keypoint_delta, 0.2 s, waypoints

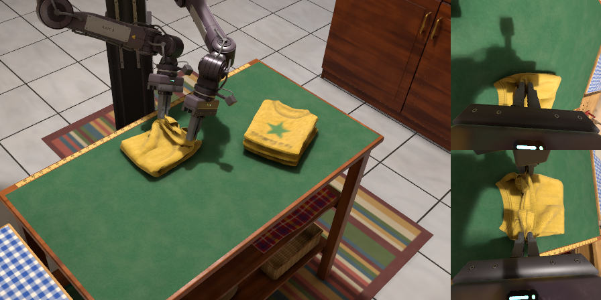R -132 1073 1271, -7 80 -59, -62 -50 -60, 6. L -39 1061 1165, -26 86 -44, -57 -50 -65, 6. Base. Camera 1121, 4 69 72, 100 -6 0

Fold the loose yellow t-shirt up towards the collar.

R500500500502503503497499498 L499500501497497496502502502 B500500500
